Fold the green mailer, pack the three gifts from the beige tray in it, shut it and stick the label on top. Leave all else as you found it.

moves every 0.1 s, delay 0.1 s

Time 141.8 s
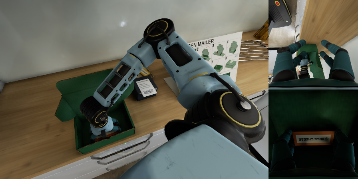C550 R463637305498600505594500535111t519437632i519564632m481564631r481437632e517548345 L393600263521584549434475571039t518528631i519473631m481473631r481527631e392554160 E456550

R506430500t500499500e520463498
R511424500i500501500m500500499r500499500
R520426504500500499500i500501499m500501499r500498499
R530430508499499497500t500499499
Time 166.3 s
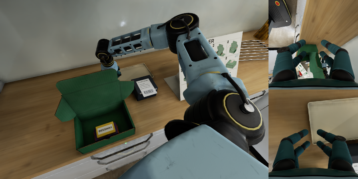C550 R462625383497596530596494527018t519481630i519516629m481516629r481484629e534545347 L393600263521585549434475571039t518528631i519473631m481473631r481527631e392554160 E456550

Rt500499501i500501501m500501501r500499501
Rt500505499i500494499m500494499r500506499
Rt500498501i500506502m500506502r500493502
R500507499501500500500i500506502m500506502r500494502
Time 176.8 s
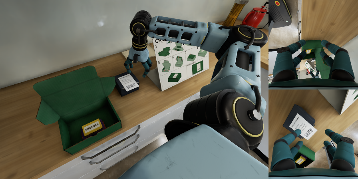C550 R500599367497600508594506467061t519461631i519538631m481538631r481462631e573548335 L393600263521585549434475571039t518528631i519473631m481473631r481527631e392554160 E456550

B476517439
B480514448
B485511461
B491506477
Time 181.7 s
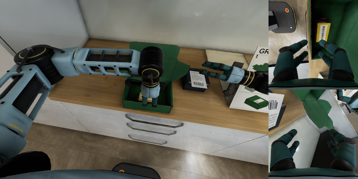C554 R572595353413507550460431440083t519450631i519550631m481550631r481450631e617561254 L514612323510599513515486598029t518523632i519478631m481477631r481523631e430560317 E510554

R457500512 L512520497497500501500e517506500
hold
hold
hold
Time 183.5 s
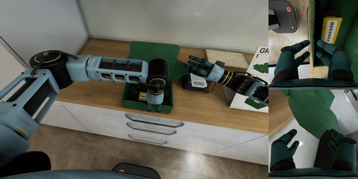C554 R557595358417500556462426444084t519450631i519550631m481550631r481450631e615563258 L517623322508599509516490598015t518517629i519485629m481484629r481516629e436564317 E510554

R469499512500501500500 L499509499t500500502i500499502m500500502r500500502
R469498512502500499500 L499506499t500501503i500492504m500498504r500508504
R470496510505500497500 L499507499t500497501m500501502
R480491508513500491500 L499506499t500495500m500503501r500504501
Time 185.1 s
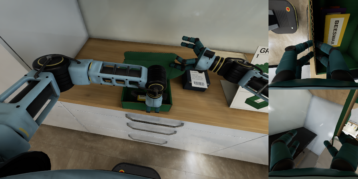C554 R543579361417500556449542425098t519450631i519564628m481538632r481450631e614566260 L517628322509599509516490598000t519506629i519494628m481497629r481509629e436567316 E510554

R490494487534501477500i500468504m500525496
R489496486535501477500i500465503m500529495
R489498486535501477500i500463503m500532495 Lt500474483m500535469r500463471
R488501486535501477500i500462502m500534494
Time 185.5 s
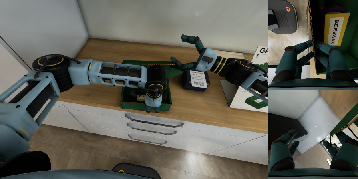C554 R540576357417501556466578448095t519450631i519562629m481537632r481450631e615567256 L517628323509599509515490598000t519506629i519494628m481497629r481509629e436567317 E510554

R487504487535501477500i500463501m500535493
R488507486535501477500i500479499m500526492
R490508485534500477500i500487499
R490510484534500478500i500496500m500514495 Li500534473
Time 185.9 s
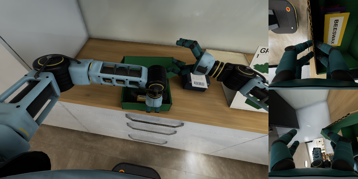C554 R537578352418501557490598485067t519450631i519533631m481561629r481450631e616570252 L517628322508599509515490598000t519505629i519493628m481497629r481509629e436567316 E510554

R490510486530500480500i500499500m500509497
R495506494512500492500i500501500m500508497
R502501504492500506500i500503500m500507497e499497505 L499499498
R507497510477499516500i500506500m500506498
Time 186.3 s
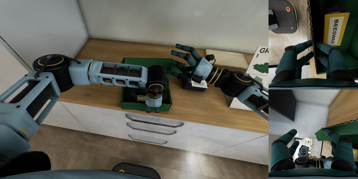C554 R535580349418501557508599511070t519450631i519536631m481559629r481450631e616574249 L517628323508599509515490598000t519505629i519493628m481497629r481509629e436567317 E510554

R509495512471499521500i500509500m500503499
R510493512469500522500i500511500m500500501
R510493511469500521500i500511500m500497501
R511493511469500521500m500496501
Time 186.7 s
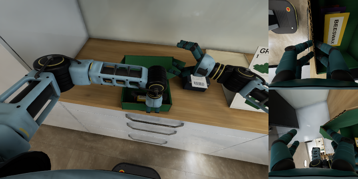C554 R539579353418500557484596477078t519450631i519544632m481560629r481450631e616571252 L517629322508599509515490598000t519505629i519493628m481497629r481509629e437567316 E510554

R513493510469500521500m500495501
R524495506469501521500m500494501 Lt499475483i500534472r500463470
R538497501469501521500m500494501
R552500499472501519500m500495501
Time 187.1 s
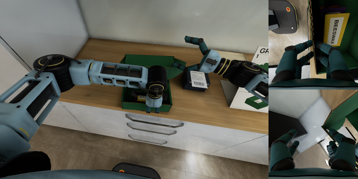C554 R546577356418500557462573444084t519450631i519550632m481554630r481450631e616567253 L517629322508599509516490598000t518505629i519493628m481497629r481509629e437567316 E510554

R558501500476500516500
R553506504481497507500t500507500i500490500m500488501r500511500
R542512508486494497500t500505500i500497499m500494500r500504500
R526517510492490489500i500497500r500503500
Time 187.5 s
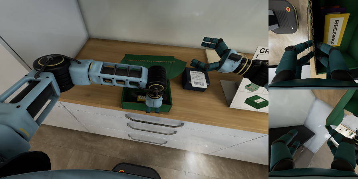C554 R565578357417503555453548426077t519453631i519546632m481546631r481454631e618564251 L517629322508599509516490598000t518506629i519493628m481497629r481509629e436567317 E510554

R513520510495489484500t500510500i500487500m500486500r500513500
R504521510497488481500t500503500i500497500m500498500r500502500e486492534
R500521509497488480500t500509499i500486499m500486499r500514499
R498520509498488479500t500499500i500501500m500502500r500498500
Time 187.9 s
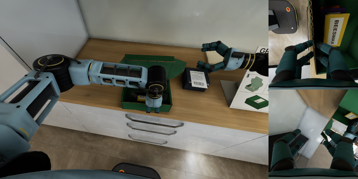C554 R570586360412521543472550418063t519460631i519539632m481538631r481461632e615562259 L517629322508599509516490598000t518506629i519494628m481497629r481509629e436567316 E510554

R496520509499488479500t500501500i500500499m500499500r500500499
R494520509499488479500t500500501i500502500r500498500 Lt500475484m501535470r500463469
R493521509499488479500t500501500i500499500m500499500
R492521509499488479500t500508499i500486498m500487498r500514498
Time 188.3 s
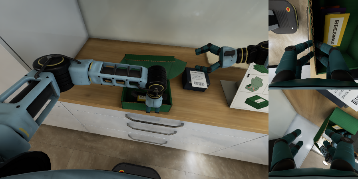C554 R569594363415543529497552415060t519462631i519538631m481537631r481462631e609559270 L517628322508599509516490598000t518506629i519494628m481497629r481509628e436567316 E510554

R491521510499488479500t500504500i500495500m500495500r500505500
R488522510499488480500t500502500i500499500m500499500r500501500
R483522510500489481500t500501501i500502501m500502501r500498501
R469522507500492485500t500502500
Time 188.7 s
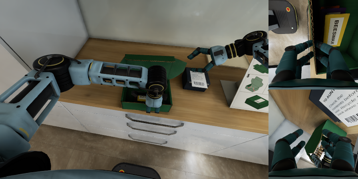C554 R567602367424563516522548415050t519466631i519532631m481532631r481468631e599557281 L517628322508599509516490598000t518506629i519494628m481497629r481509628e436567316 E510554

R458518504500495491500
R464511501
R479505499
hold
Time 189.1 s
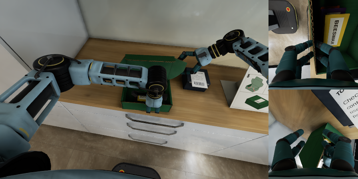C554 R555609369430571511532545417048t519468631i519532631m481532631r481467631e592557286 L517628322508599509516490598000t518506629i519494628m481497629r481509628e437567316 E510554

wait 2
Lt500476484i501534471m501535470
hold
R499499498m500500499
R500499497 L500498499
hold
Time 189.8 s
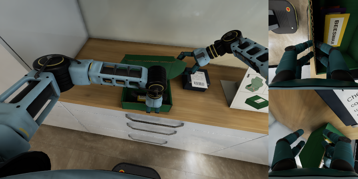C554 R555609369430570512532545417048t519468631i519532631m481532631r481467631e592558286 L517628322509599509516490598000t519506629i519494628m481497629r481509628e436567316 E510554

hold
hold
Rm500501501
hold
R497499498
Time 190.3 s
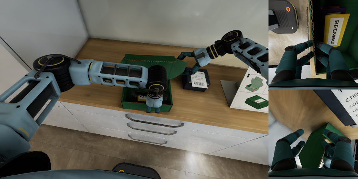C554 R555609369430570512532545417048t519468631i519532631m481532631r481467631e592557286 L518628322509599509516490598000t519506629i519494627m481497629r481509628e437567316 E510554

R491499495500496500500
R486500491500493500500m500501500
R485501484500493499500 Lt499476485i501534471m501535471r501463468
R487501479
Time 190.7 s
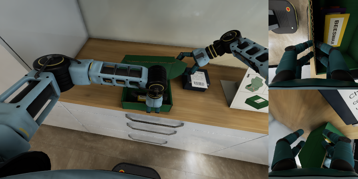C554 R553609368430570509535545418048t519468631i519532631m481532631r481467631e592558286 L518628322509599509516490598000t519506629i519494627m481497629r481509628e436567316 E510554

R489501476
R488501476t500497500i500503500m500505500r500498500e518494486
R486501481500500501500
R483499486m500508501r500497500
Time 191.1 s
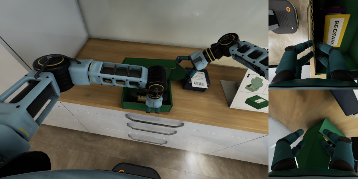C554 R549610361430571507538545419049t519468631i519533631m481530631r481467631e598556282 L517628322509599509516490598000t518506629i519494627m481496630r481509628e436567316 E510554

R479498491m500508501 L499499500
R477496495t500501500i500498500m500502501r500502500
R479496497t500505499i500492499m500492499r500509499
R482497499t500511498i500483497m500480496r500517497
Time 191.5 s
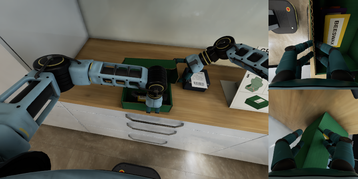C554 R543610357430571507538545420053t519465631i519535631m481536631r481465631e600555280 L517629322509599509516490598000t518506629i519494627m481496629r481509628e436567316 E510554

R482498501t500518496i500472492m500469491r500528492
R484498502t500496501i500506500m500504500r500494500
R493497501i500514502m500512502r500486502
R505497500t500491503i500515504r500484503 Li501536470m501535471r501462468
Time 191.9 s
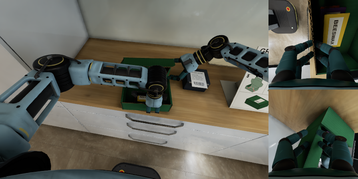C554 R537609358430571506538545419021t519478629i519516627m481520629r481480629e598555282 L517628322509599509515490598000t518505629i519493628m481497629r481509628e436567316 E510554

R515496499t500494500i500511501m500514501r500487501
R522496498t500496500i500507500m500511500r500495500 Lt500482490i501529479m501528480r501469478
R529495498t500496500i500505500m500509500r500498500 L499498499501500500500t500494497i500511494m500511494r500488494
R533493499t500497500i500503500m500506500 L499497499501499500500t500501500i500499500m500499500r500501500
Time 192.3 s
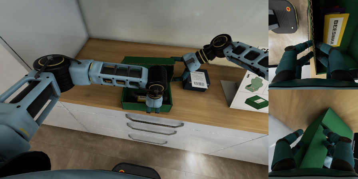C554 R541608358429571506538545419052t519466631i519534631m481539631r481463631e599555281 L518629322509599509516490598000t518506629i519493628m481496630r481509628e437567316 E510554

R531482500501499499500m500500499 L499497499501498500500t500501500i500498500m500498500r500502500
R526471501503496498500t500497500i500503500m500497500r500498500 L499497499500498500500i500499500m500500499r500500499
R517464501509489495500m500496500 L498497499500498500500t500501499i500498500m500499499r500501499
R510464501514483491500t500496500i500504500m500499500r500496500 L498497499500498500500t500506499i500495500m500495499r500505500
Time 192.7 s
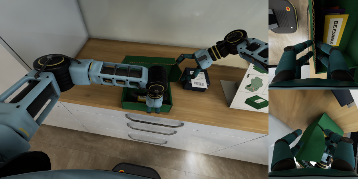C554 R552603358430571507539546421058t519463631i519537631m481542631r481463631e601553279 L518628322508599510514489598001t518508630i519491628m481493630r481511629e437566316 E510554

R504467501518478489500 L498497499500498500500t500509500i500491501m500489500r500509501
R500470502519476488500t500497500i500504500m500502500r500496500 L498497499500498500500t500510501i500490502m500488501r500509502
R497473503520475488500 L498497499500497500500i500494502m500490501r500505502
R493475503520475489500t499500500i500501500m500500501r500499500 L499495499t500505501i500495502m500493501r500503502
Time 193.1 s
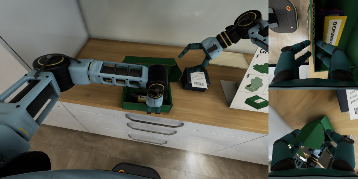C554 R555591359437577505561554442065t519459631i519540631m481541631r481459631e600547280 L517627322508599510512490599016t518516630i519484629m481485630r481518629e437566316 E510554

R485480502517479492500m500499500r500501500e491486505 L499484499r500502501
R476485502514484495500t500503500i500497500m500497500r500503500 L499471499t500503501i500497501m500497501r500503501
R472493502509491498500t500508499i500486499m500487499r500513499 L499461499
R472499501504496501500t500502500i500497500m500498500r500503500 L495458499500500499500t500503500i500497500m500497500r500503500
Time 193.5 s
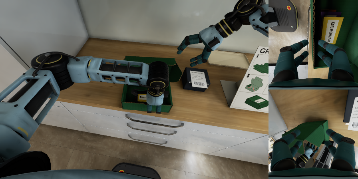C554 R551584361444583507579556473066t518459631i519541631m481541631r481459631e598542281 L517622322508599510510489599026t518521631i519479631m481479631r481521631e436564317 E510554

R480501500t500511499i500483498m500483498r500517498 L476459502501503495500
Rt500498500i500505500m500504500r500496500 L454460505503507491500t500503500i500496500m500497500r500503500
L437461508504510488500
Ri500509501 L430462509504512486500t500504500i500496500m500496500r500504500
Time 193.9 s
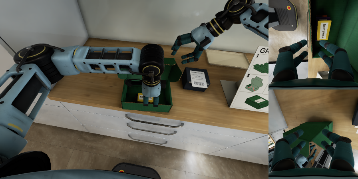C554 R544584361443582508579557477046t518467631i519530630m481530631r481470631e596542283 L511608323513598511512487598031t518524631i519476631m481476631r481524631e426558317 E510554

L429464512504515485500m500497500
L430466517505518485500t500505500i500495500m500495500r500505500
L432471524505523484500
L435476531506527483500t500505500i500495500m500495500r500505500
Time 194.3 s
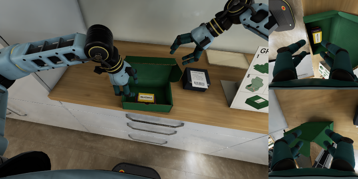C554 R544584361443582508579557477060t518462631i519538631m481538631r481462631e597542283 L488595327533594512525479594040t518528631i519472631m481472631r481528631e397556304 E510554

L443482537507531483500
L452486541508532484500t500505500i500495500m500494500r500506500
L466489542510532487500i500496500r500504500
L478491541512531491500t500505500i500494500m500494500r500506500
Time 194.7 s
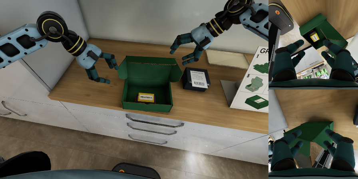C554 R544584361443582508579557477060t518462631i519538631m481538631r481462631e597542283 L468587339554584503551465579049t518533631i519468631m481468631r481533631e382556289 E510554

R501500499 L492493538514529496500
L502493535516527499500t500505500i500494500m500495500r500506500e525502529
L512494534518526502500t500504500m500496500e530498532
L520494534520525504500
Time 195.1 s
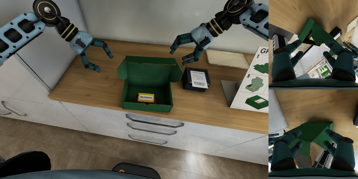C554 R544584361443582508579557477060t518462631i519538631m481538631r481462631e597542283 L463584353560580494571450550060t518538631i519462631m481462631r481538631e387558294 E510554

L532496532521524504500i500498500m500498500
L541497529520521503500t500499500i500501500m500501500r500499500
L542500518514514500500t500493500i500510500m500510500r500490500
L537502507507506498500t500499500i500502500m500501500r500499500
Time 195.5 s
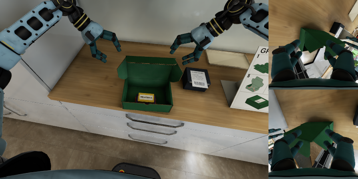C554 R544584361443582508579557477060t518462631i519538631m481538631r481462631e597542283 L472583365556582495582445515065t518541631i519459631m481459631r481541631e399557305 E510554

L524502499t500491499i500514498m500514498r500486498
Lt500502500i500497500m500497500r500503500
L503500498r500503500
hold
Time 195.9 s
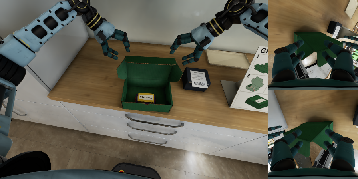C554 R544584361443582508579557477060t518462631i519538631m481538631r481462631e596542283 L481583367558582497582443507050t518534631i519468630m481468631r481532631e404557309 E510554

hold
hold
hold
hold
R501500498 L501500498
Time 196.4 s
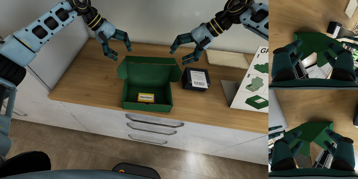C554 R544584361443582508579557477060t518462631i519538631m481538631r481462631e596542283 L482584367558582497582443508061t518539631i519462631m481462631r481538631e405557309 E510554

R501500499
hold
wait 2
R499503495499502502500t500501500i500499500m500499500r500501500 L499502494499497499500t500499500i500501500m500501500r500499500
R497506491497504503500t500506500i500491499m500491499r500509499 L499506489497494498500t500494499i500510499m500509499r500490499
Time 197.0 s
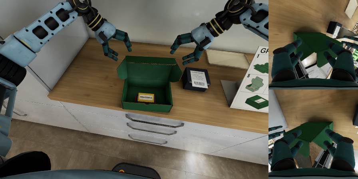C554 R544584361443582508579557477060t518462631i519538631m481538631r481462631e596542283 L482584367558582497582443508061t518539631i519462631m481462631r481538631e405558309 E510554

R496509488496506504500t500503500i500497500m500497500r500503500 L499509486495492497500t500497500i500503500m500503500r500497500
R496509488495506504500t500510499i500485498m500485498r500515498 L499510486495492497500t500489499i500516498m500516498r500484498
R497508491495506503500t500500501i500501500m500501500r500499500 L499508489495493498500t500500501i500499500m500499500r500502500
R498506494495506502500t500501500i500499500m500499500r500501500 L499507493495493499500t500499500i500499500m500500501r500501500
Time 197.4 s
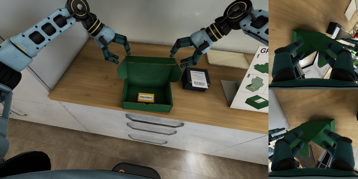C554 R543587359440580508575559470049t518467631i519532631m481532631r481468631e599544281 L482586363560580498579441517049t518534631i519468631m481468631r481532631e401559306 E510554

R499506494494509505500t500497501i500505501m500505501r500496501 L500505494493491496500t500503501m500495501r500505501
R498505493493513509500t501500500i500501501m500501501r500499501 L501505493492487492500t500499500i500498501m500499500r500502501
R498505491494516512500r500499501 L502505491491485489500t500499500
R496505490495517513500t500501500i500499500m500499500 L502504490492483488500i500501500m500502499
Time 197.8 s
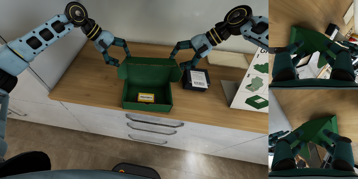C554 R543588357436577509568561459049t518467631i519532631m481532631r481467631e602546279 L482588361564577499573439530049t518533631i519468631m481468631r481534631e397561304 E510554

R496504490496517514500t500506499i500490498m500491498r500510499 L502504490494483487500t500495499i500509499m500509499r500491499
R496504491498517515500i500491498 L503503490496483486500t500495499m500510498r500490498
R495503492500517515500t500506499i500491498m500491498r500510498 L503503491497484484500t500494499i500509498m500510498r500490498
R496504492501516515500t500499501i500503501m500501501r500502500 L503503492499485485500t500501500i500498500m500499500r500498500
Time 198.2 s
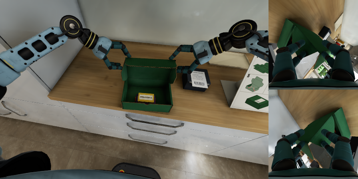C554 R541590354427566519547568444038t519472631i519526630m481528630r481469631e608549272 L483590358574566508555432548039t518529630i519473631m481472631r481531631e390564297 E510554

R497502494501511511500 L502502494500489489500t500502501m500496501
Rm500504502 Li500495501m500495502
Rr500500501 Lm500495502r500500501
R499500500m500502501
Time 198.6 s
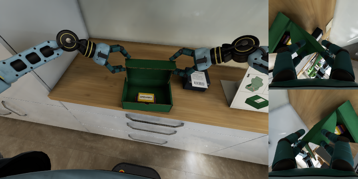C554 R540590353423555531528574439041t519471631i519528631m481529631r481471631e613553266 L484590357581555519538426555041t518529631i519472631m481472631r481529631e385565292 E510554

hold
hold
R498503491507496502500 L500503491506504497500m500501500
R498506483513492504500m500499500 L500507483511508494500
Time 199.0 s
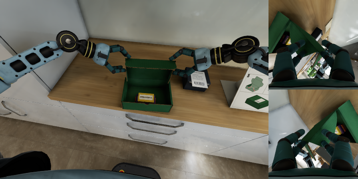C554 R540590353422555531528574439042t519471631i519529631m481531632r481470632e613553265 L484590357581555519537426556042t518529631i519471631m481469632r481529631e385565292 E510554

R497509477517488505500 L500510477515512492500r500500499
R497511476518487505500 L500511476516513492500m500502499r500499499
R496512478517485504500r500502500 L500512478516515493500
R496513479516484503500t500499500i500501500m500499499r500502499 L500513479516516494500t500501500i500499500m500501499
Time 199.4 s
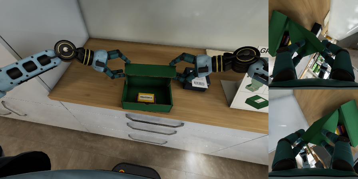C554 R539593347417546530531584456042t519471631i519529631m481531632r481469632e615558260 L484593351587546516537416539042t518529631i519471631m481469632r481531631e382567286 E510554

R497515481515483501500e499511498 L500514480515517497500r500499500
R497515482514483499500t500497500i500503500m500502499r500500499 L500514481515517499500t500503500i500497501m500499500r500501500
R498515484512484494500 L499514484513516505500i500497500
R500514486509486488500t500497500i500504500m500504500r500499499 L498514486511514510500t500503500i500496500m500497500r500502500
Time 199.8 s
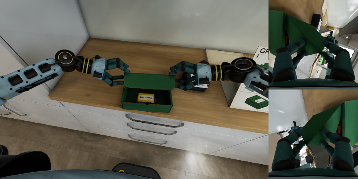C554 R538598340411540521535591479044t519470631i519530631m481531631r481468631e616563258 L484598344592539507538409515044t518530631i519470631m481469631r481531631e381571283 E510554

R502510489507488483500 L497510490509511516500m500497500r500502500
R502507493505491480500t500496500i500504500m500505500r500499500 L496507494508509519500t500503500i500496500m500495500r500504500
R502504495504492479500r500499500 L496504496507508521500m500497500r500503500
R503503496503493479500m500502500 L496503497506507520500r500502500
